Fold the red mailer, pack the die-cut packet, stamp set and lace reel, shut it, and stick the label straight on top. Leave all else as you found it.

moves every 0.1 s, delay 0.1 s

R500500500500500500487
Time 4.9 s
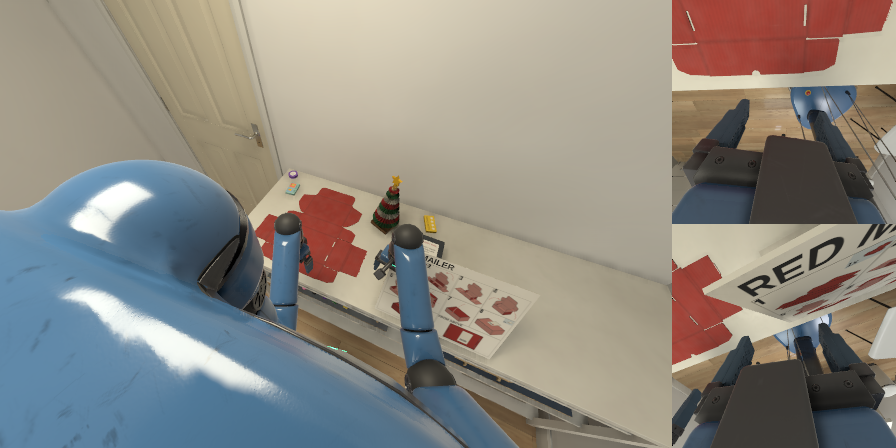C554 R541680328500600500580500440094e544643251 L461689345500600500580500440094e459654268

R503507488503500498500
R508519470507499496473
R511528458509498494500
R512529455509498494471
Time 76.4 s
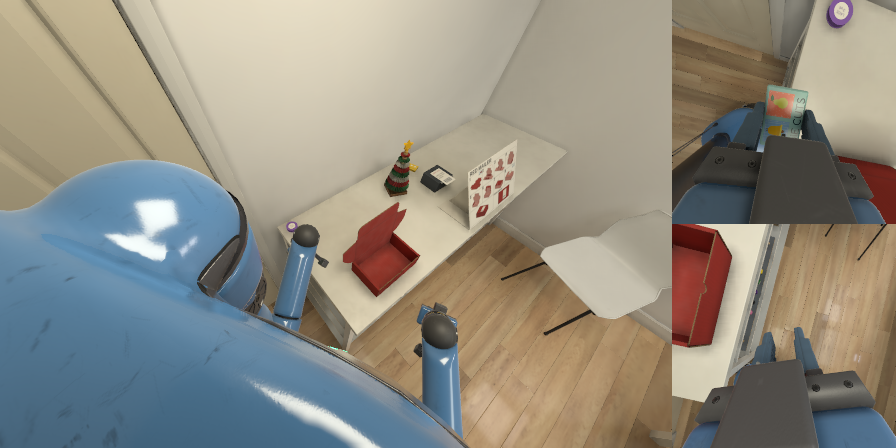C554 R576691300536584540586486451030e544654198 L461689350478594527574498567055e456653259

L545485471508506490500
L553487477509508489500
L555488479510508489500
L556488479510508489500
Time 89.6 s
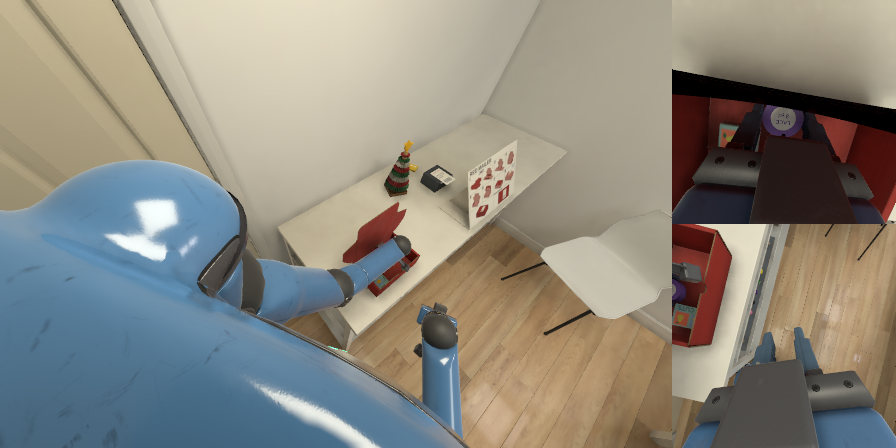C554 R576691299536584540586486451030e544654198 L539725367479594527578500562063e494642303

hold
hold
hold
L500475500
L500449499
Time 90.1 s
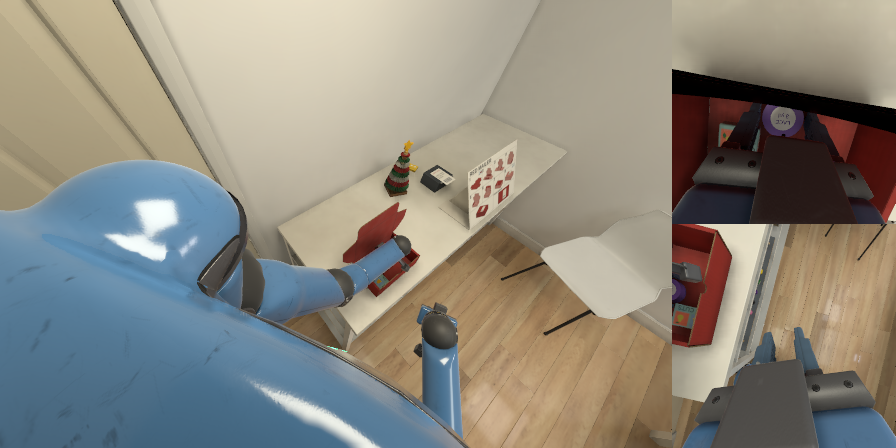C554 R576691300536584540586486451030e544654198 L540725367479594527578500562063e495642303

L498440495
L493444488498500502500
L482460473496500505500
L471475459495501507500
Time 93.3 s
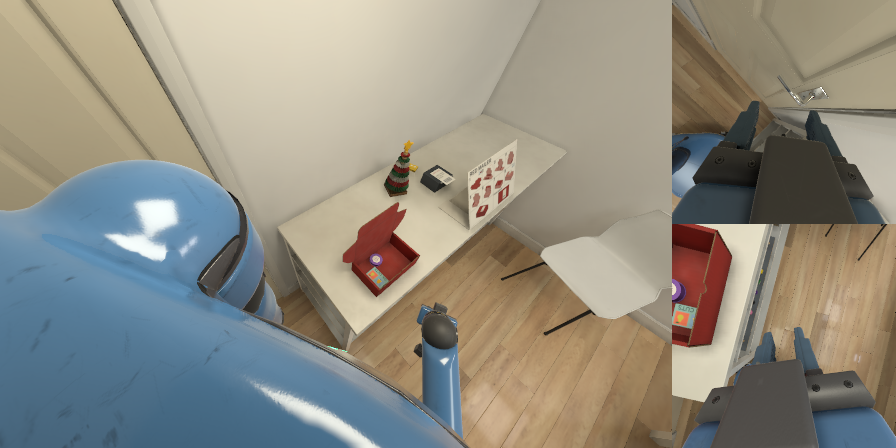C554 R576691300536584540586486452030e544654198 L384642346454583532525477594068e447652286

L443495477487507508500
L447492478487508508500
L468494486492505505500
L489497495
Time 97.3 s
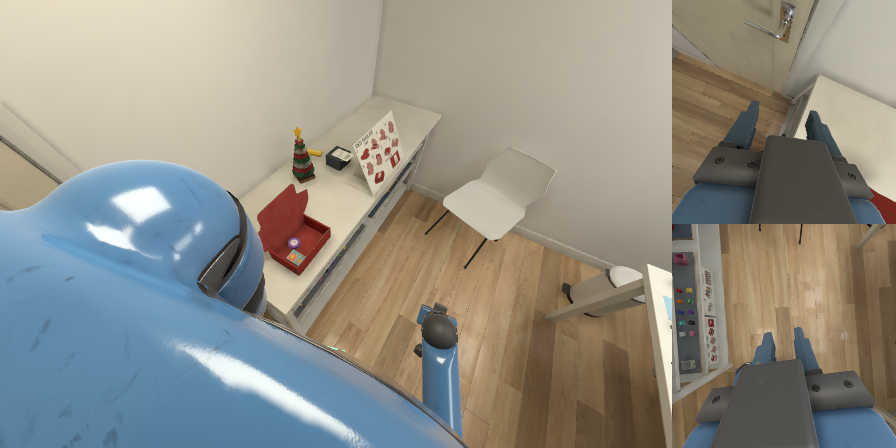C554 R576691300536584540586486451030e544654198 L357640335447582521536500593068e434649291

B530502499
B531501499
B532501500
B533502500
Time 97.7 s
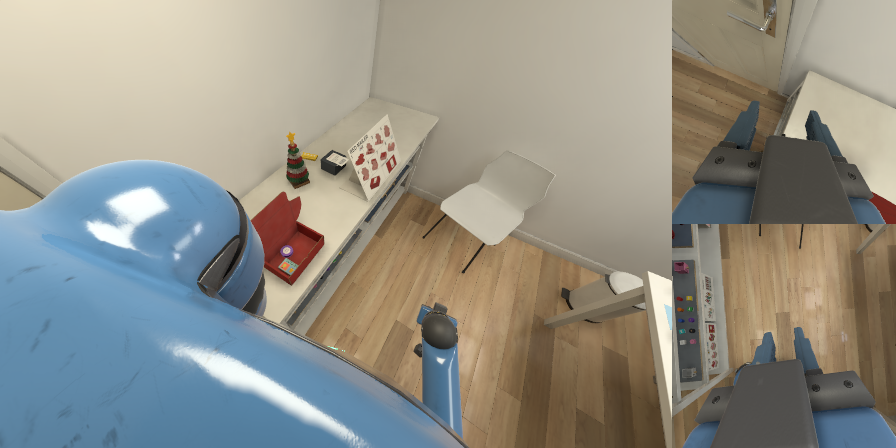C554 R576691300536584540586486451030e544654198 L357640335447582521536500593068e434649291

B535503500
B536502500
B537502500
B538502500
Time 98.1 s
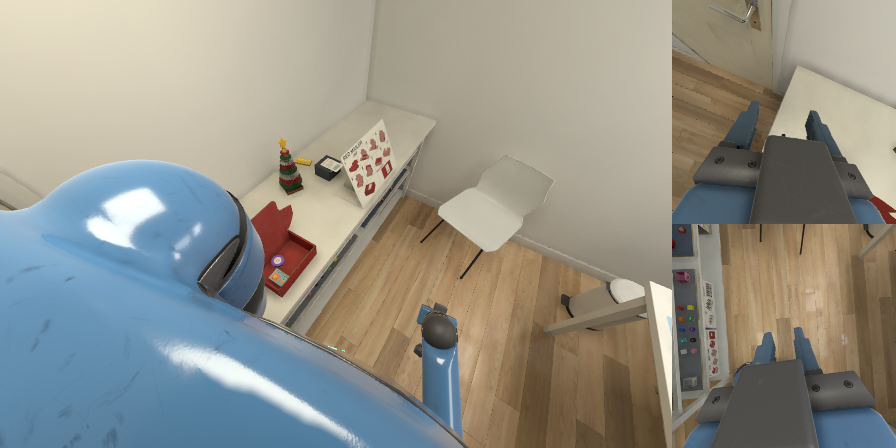C554 R576690300536584540586486451030e545654198 L357640335447582521536500593068e434649291

B539503500
B540502500
B540502499
B541503499
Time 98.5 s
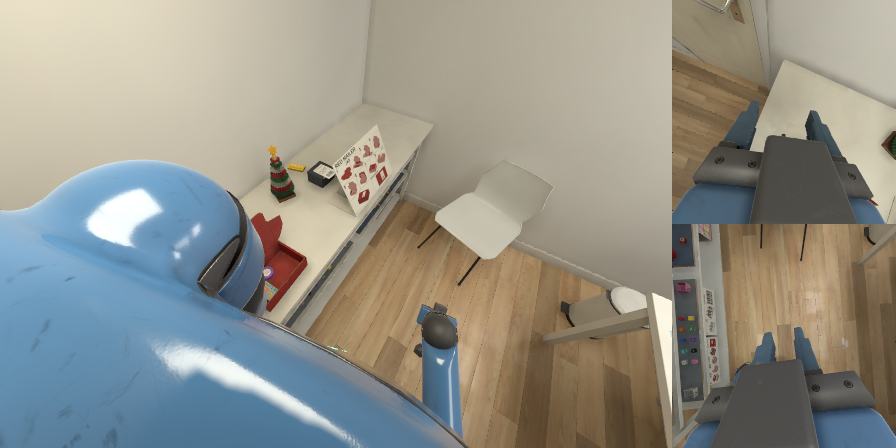C554 R576691300536584540586486451030e546654200 L357640335447582521536500593068e435649293

B542503500
B544503500
B544502500
B544503500
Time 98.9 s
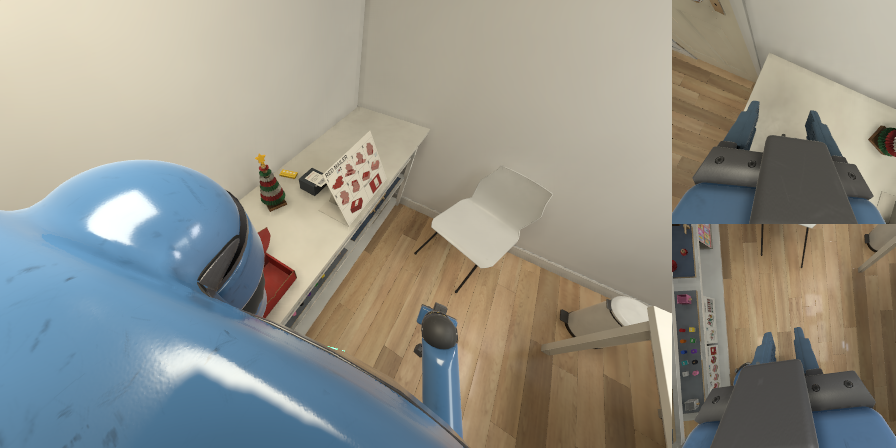C554 R576690300536584540586486451030e545654198 L357640335447582521536500593068e434649291

B545503500
B545503499
B546502499
B546503500
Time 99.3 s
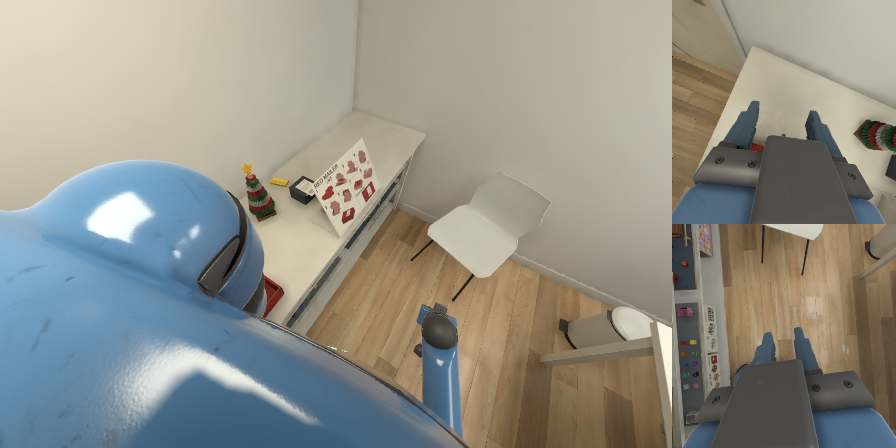C554 R576691300536584540586486451030e544654198 L357640335447582521536500593068e434649291

B546503500
B546503500
B547503500
B547503500
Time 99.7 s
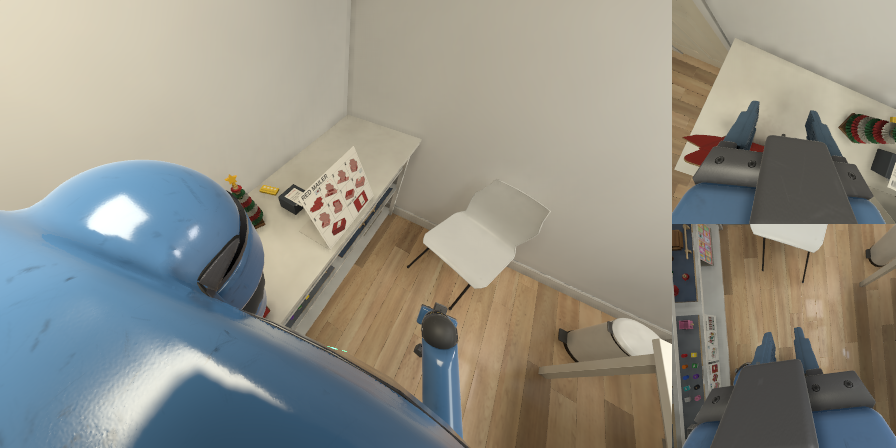C554 R576691300536584540586486451030e544654198 L357640335447582521536500593068e434649291

B547503500
B547503500
B547503499
B546502499
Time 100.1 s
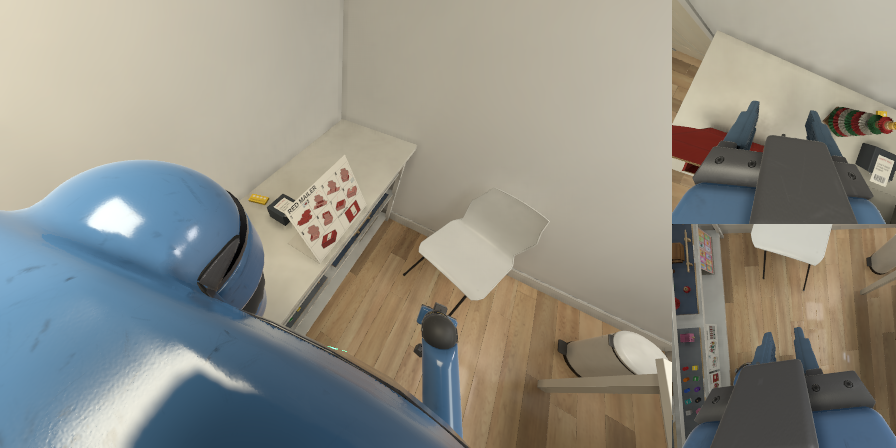C554 R576691300536584540586486451030e544654198 L357640335447582521536500593068e434649291

B546502500
B546503500
B546503500
B545503500
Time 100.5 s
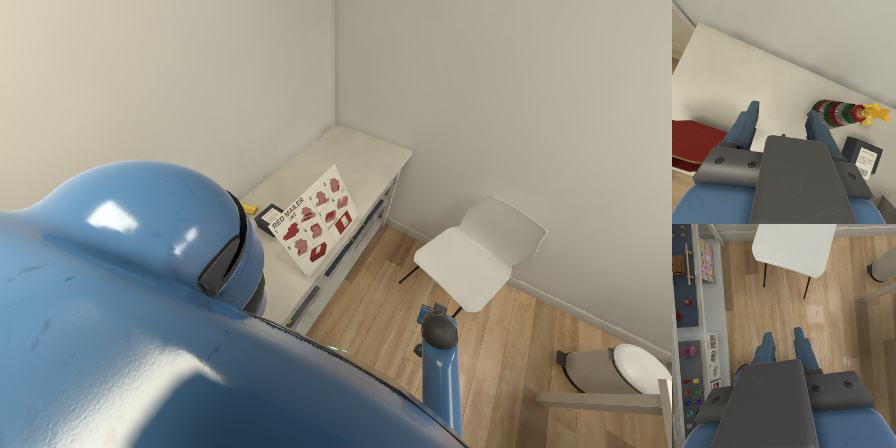C554 R576691300536584540586486451030e544654198 L357640335447582521536500593068e434649291

B544503500
B544503499
B544502499
B543502500
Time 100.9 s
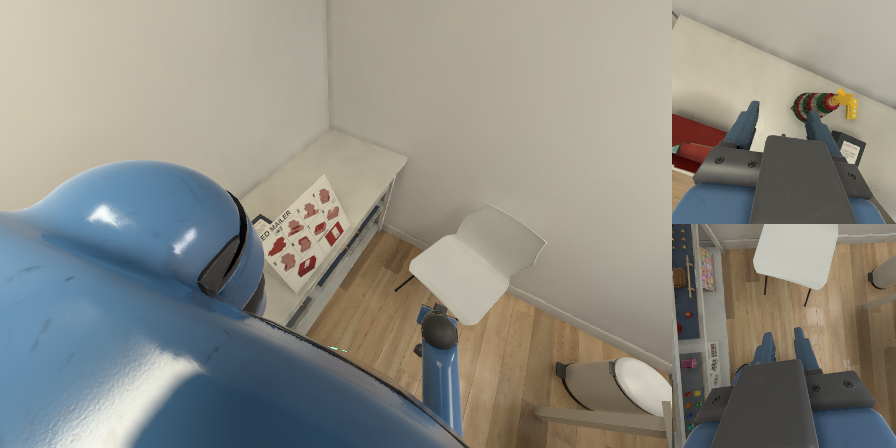C554 R576691299536584540586486451030e546654200 L357640335447582521536500593068e435649293

B542502500
B541503500
B540503500
B539503500
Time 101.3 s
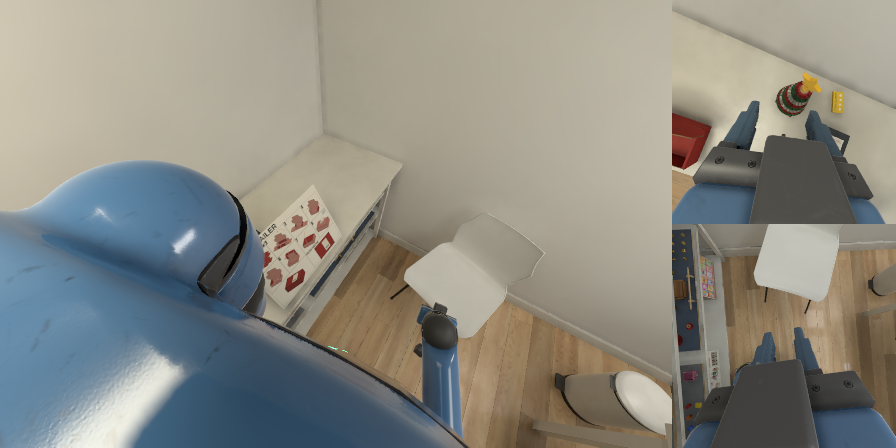C554 R576691300536584540586486451030e544654198 L357640335447582521536500593068e434649291

B539502500
B538502500
B536502500
B535502499
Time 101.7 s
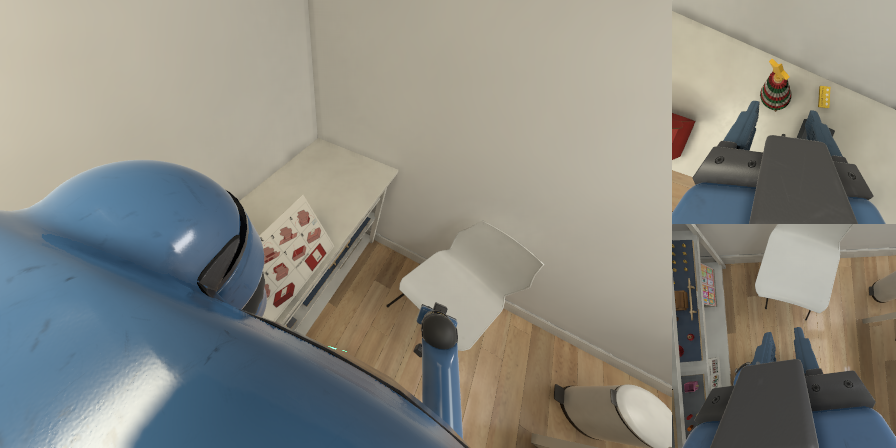C554 R576691299536584540586486451030e545654198 L357640335447582521536500593068e434649291

B534502499
B533502500
B531502500
B530502500
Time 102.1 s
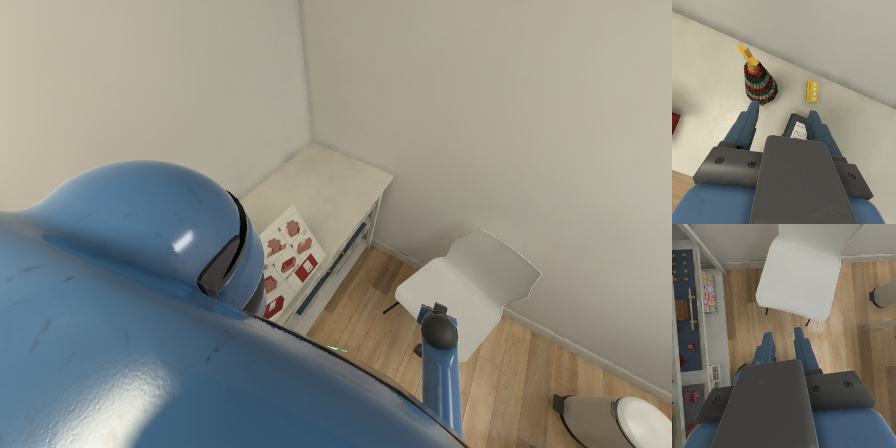C554 R576691300536584540586486451030e545654199 L357640335447582521536500593068e435649292

B529502500
B528502500
B526501500
B524501500
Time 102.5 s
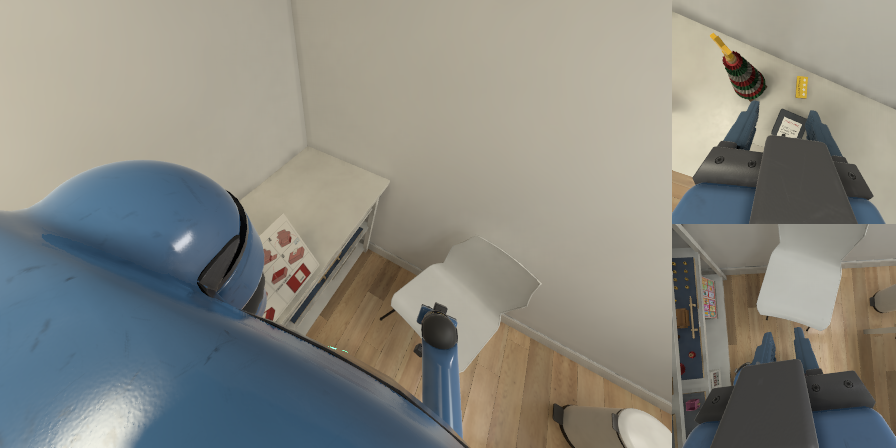C554 R576691299536584540586486451030e545654199 L357640335447582521536500593068e435649292

B523501500
B522502500
B520502500
B518501499
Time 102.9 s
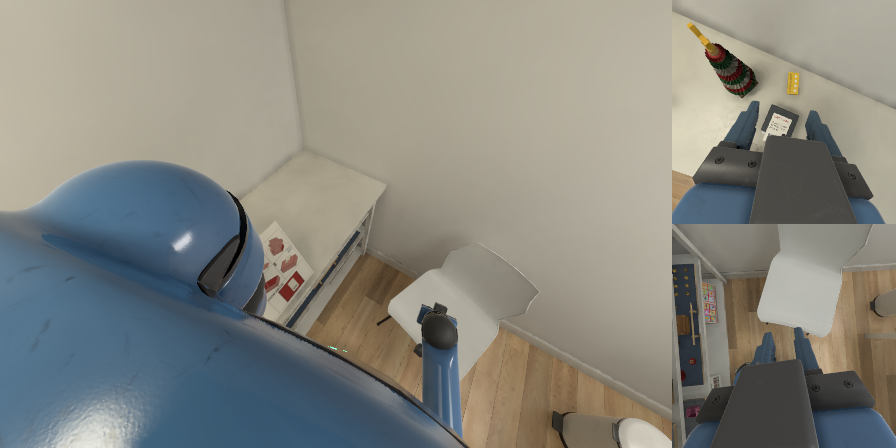C554 R576691300536584540586486451030e544654198 L357640335447582521536500593068e434649291

B517501499
B515501500
B513501501
B512500500
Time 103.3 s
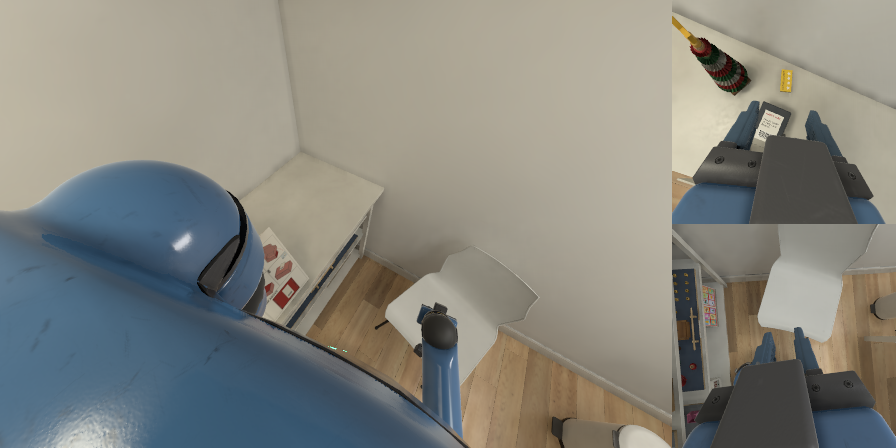C554 R576691299536584540586486451030e544654197 L357640335447582521536500593068e434649291

L499500499 B510500500
B508501500
B507501500
B505500500
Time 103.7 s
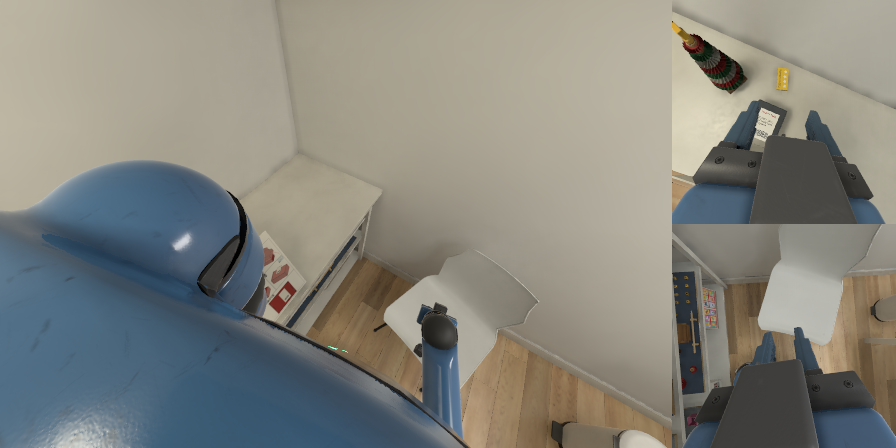C554 R576691299536584540586486451030e544654197 L357640335446582521536500593068e434649291

B503500500
hold
hold
hold
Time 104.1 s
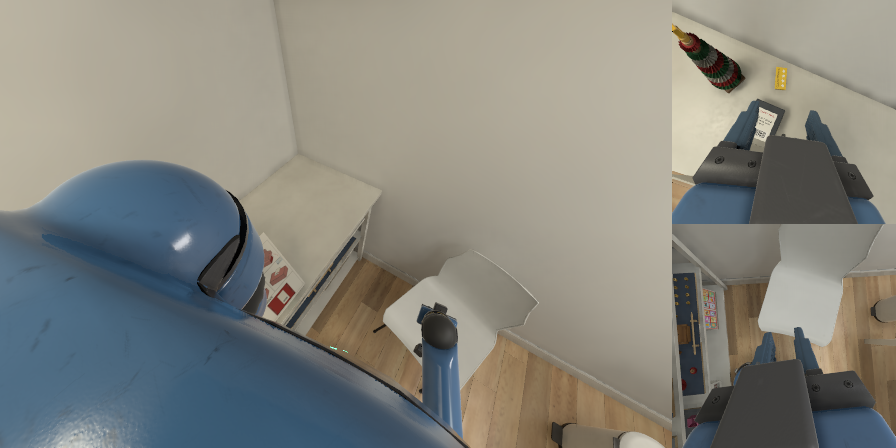C554 R576691299536584540586486451030e544654197 L357640335447582521536500593068e434649291

B499501500
B493506500
B486513500
B481518500
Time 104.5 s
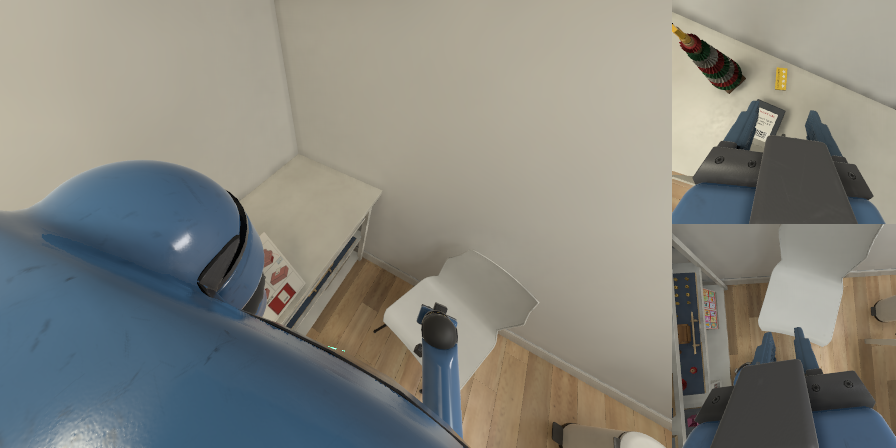C554 R575691299536584540586486451030e543654197 L356639335446582521536500593068e433649291

B482518500
B488512500
hold
hold
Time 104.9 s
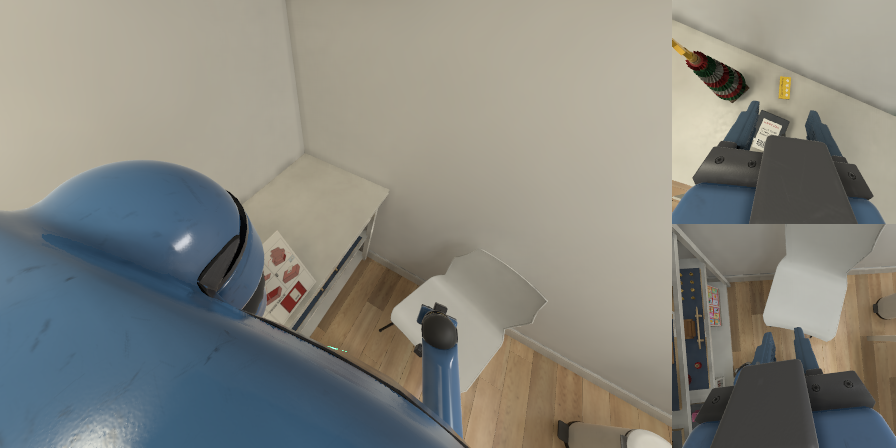C554 R577690300537584540586485451030e548654198 L358641335447582521536500593068e438649292

hold
hold
hold
hold
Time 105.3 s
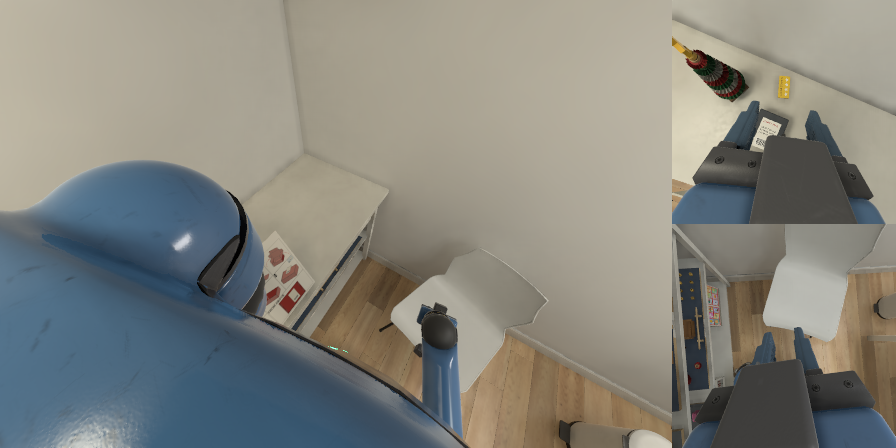C554 R575691299536584540586487451030e542653197 L356639335446582521536500593068e431649291

hold
hold
hold
hold
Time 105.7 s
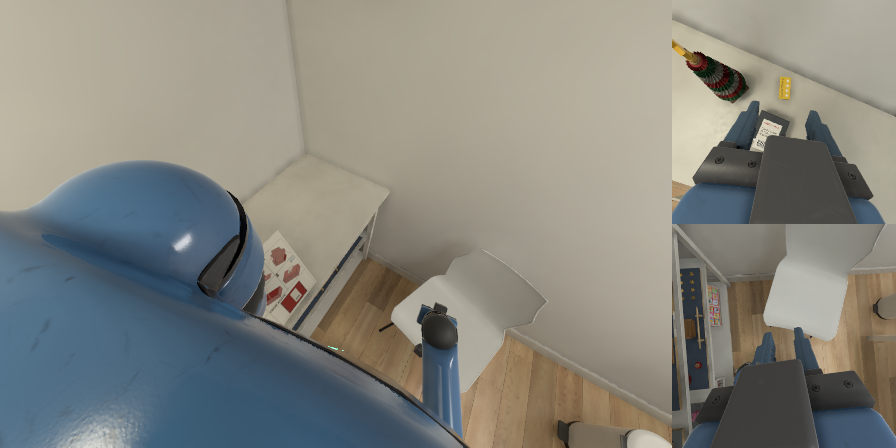C554 R576690300536584540586486451030e546654198 L357640335447582521536500593068e435649291

L491512510498498494500
L475526519495496486500
L467532522494496483500
L468534522495496484500
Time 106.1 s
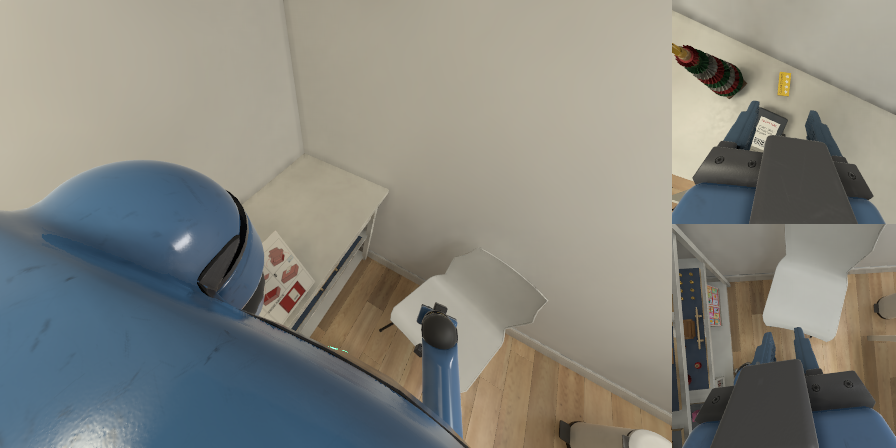C554 R575691300536584540586487451030e543654198 L351645340454588516533500594068e426646295

L472538519495497485500
L477542515495498486500
L482545509497499488500
L486549505498500490500
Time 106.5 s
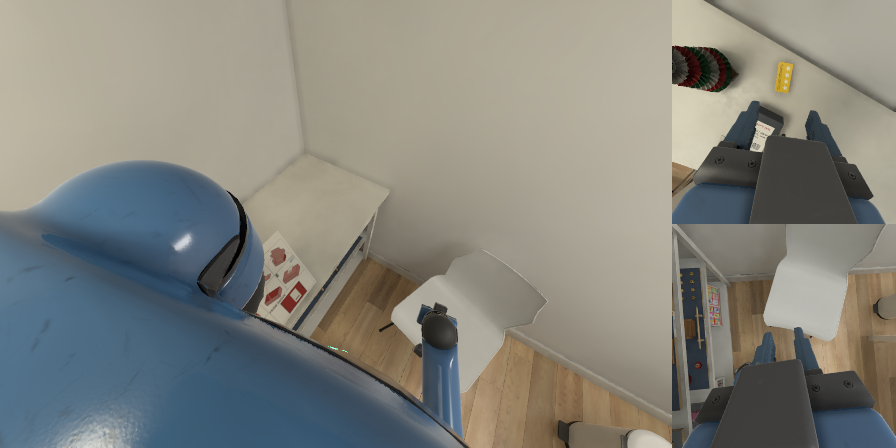C554 R576690299536584540586486452030e545654197 L340663348476597506529501596068e416637303

L489552503498500492500
L491554502498500493500
L493555501499500496500
L495555501500500498500
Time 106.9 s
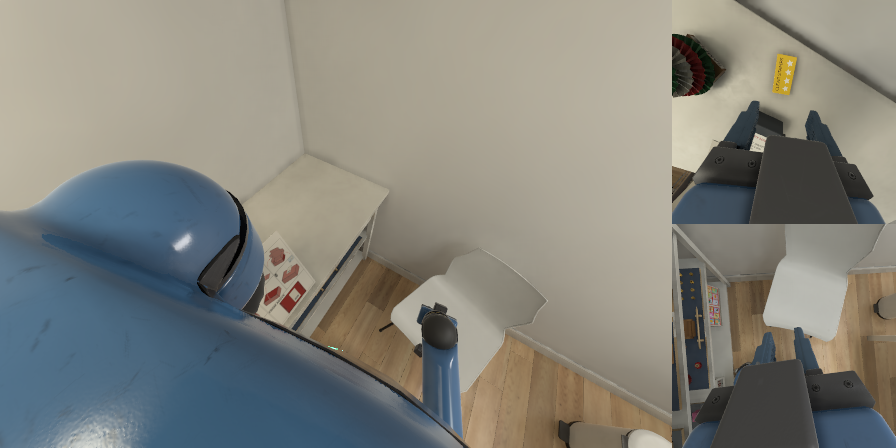C554 R576691300536584540586486452030e544654198 L334685350490599503529500596068e407631306

L498554500501500501500
L499550500501500503500
L500531500501500503500
hold
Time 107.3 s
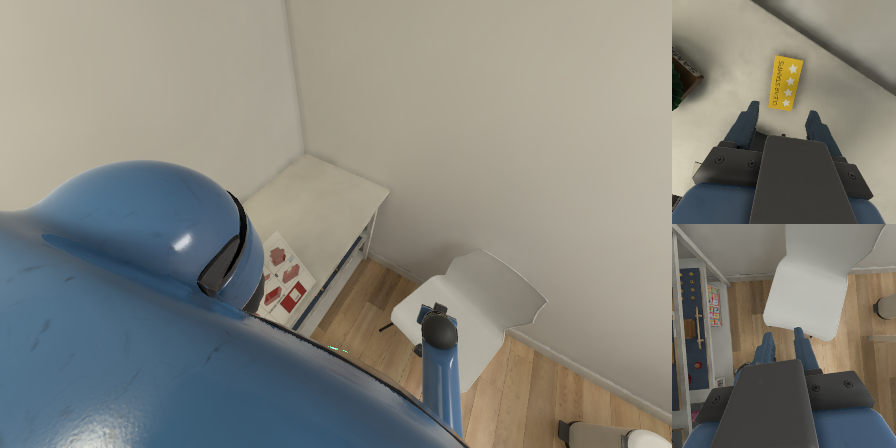C554 R576691299536584540586486452030e544654198 L333709350490599503529500596068e403625308

hold
hold
hold
hold
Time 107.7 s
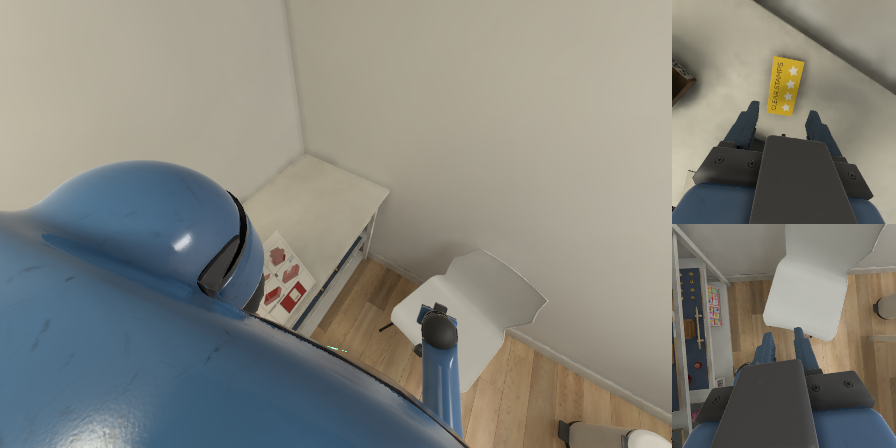C554 R576691300536584540586486451030e544654198 L333711350489599503529500596068e403625308

L499500499
hold
L499500500
hold
hold
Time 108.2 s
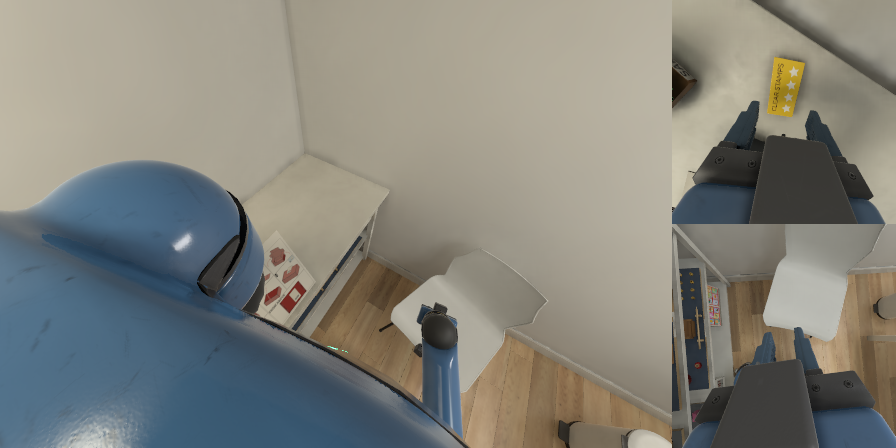C554 R576691300536584540586486451030e544654198 L332711350489599503529500596068e403625308

L499518500502500507500
L497535500504500514500
L498535499504500515500
L498525500504500513500
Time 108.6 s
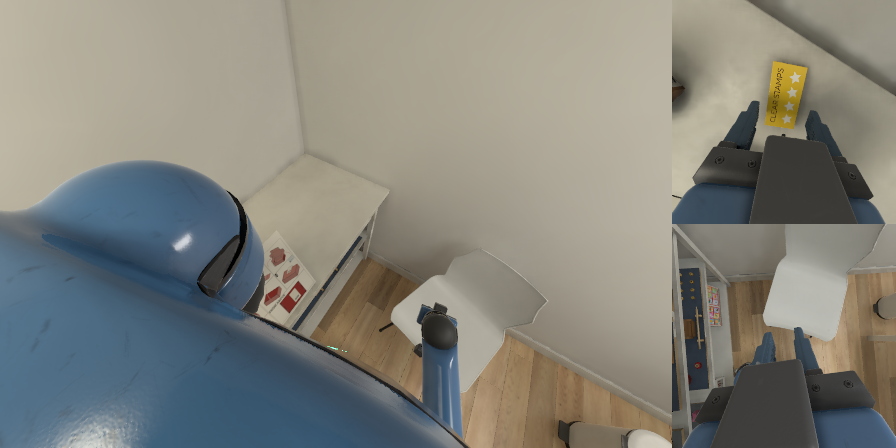C554 R576691300536584540586486451030e544654198 L332721350476597507528500596068e405628307

L500514500503500508500
L500504501
hold
L500500500500500500496
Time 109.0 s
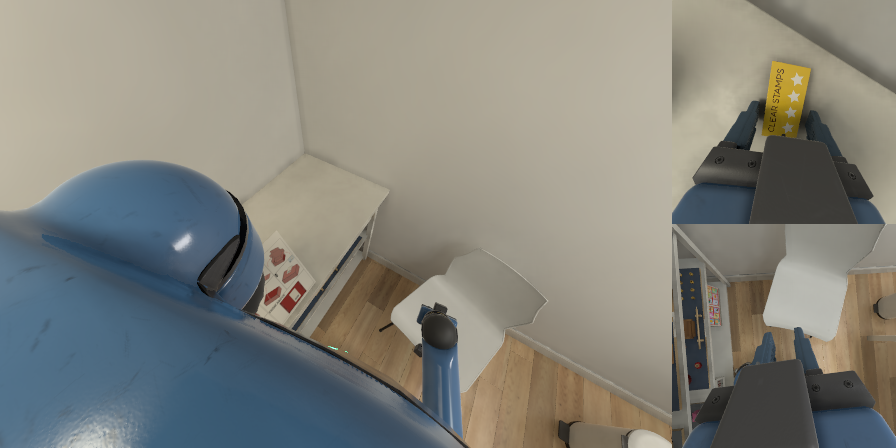C554 R576691300536584540586486451030e544654198 L331726350467594510528500596068e409631306

hold
hold
L500500500500500500496
hold
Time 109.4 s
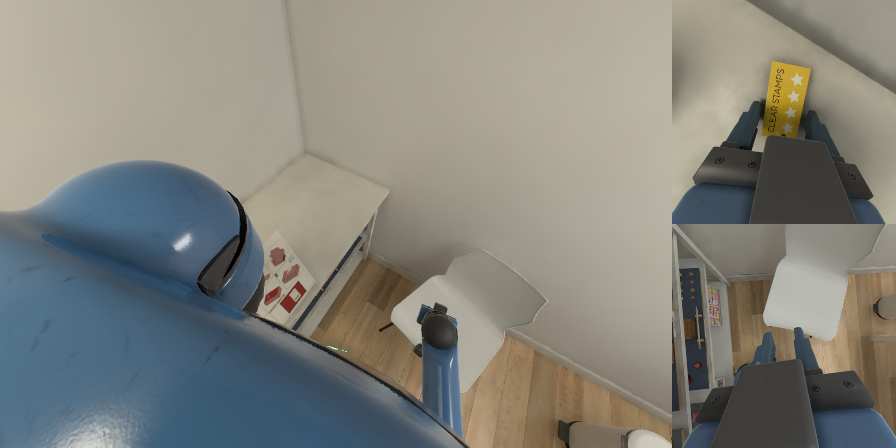C554 R576691299536584540586486451030e544654198 L331726350467594510528500596060e409631306

L500499500500500500496
hold
L500500500500500500496
hold
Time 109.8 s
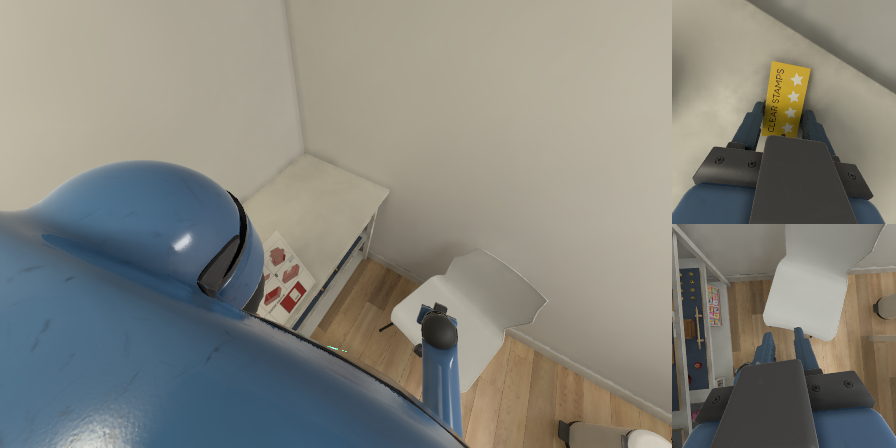C554 R576691300536584540586486451030e544654198 L331726350467594510528500596052e409631306

L500499500500500500496
hold
L500500499500500500496
hold
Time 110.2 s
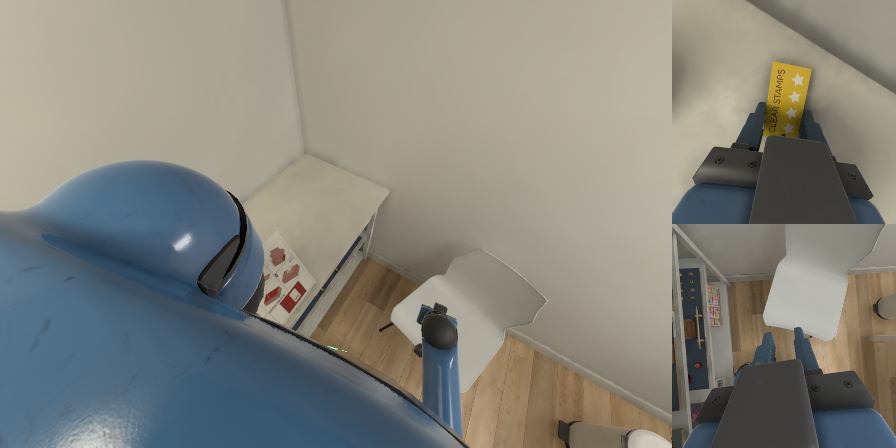C554 R576691299536584540586486451030e544654198 L331726350467594510528500596050e409631306

hold
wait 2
R504498496500500502494 L501485500498501493500
R509497492500500505500 L502470500496501487500
R511497491500500505500 L502459500496501486500
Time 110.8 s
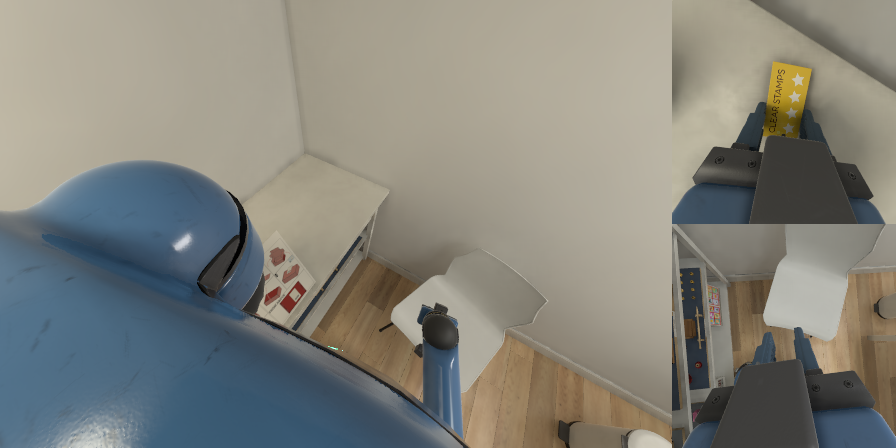C554 R576690299535585540587487451030e544653197 L331724350471595509529500596050e408631306

R510496491500500505500 L502453499496500488500
R510496491500500505500 L501450500497500492500
R510497491500500505494 L501450500499500495500
R510497491500500505500 L503451499
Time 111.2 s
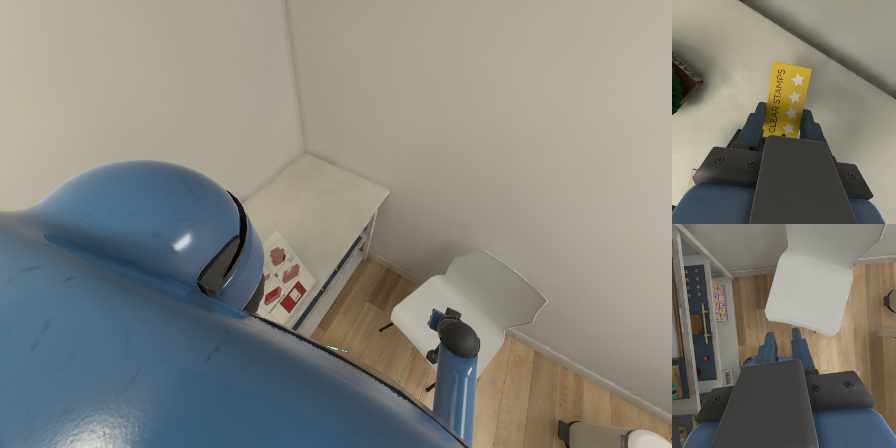C554 R581689295528587540587494452024e542653196 L332704350487599504529500596050e406629306

R511496491500500505495 L504450498500500501500
R511496491500500506500 L504450498500500503500
R510497491500500506500 L505450498501500504500
R510497491500500505500 L509448497502500506500
